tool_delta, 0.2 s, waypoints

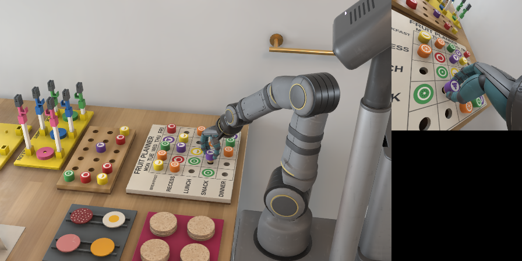R 41 926 1253, 0 100 0, -58 0 81, 23, tips 13 22 104, 20 58 105, 5 57 105. Base. Camera 984, 0 56 83, 100 1 0

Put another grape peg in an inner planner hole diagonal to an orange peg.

R501501501500500500485t501513497i499493498m500495498 B500500500
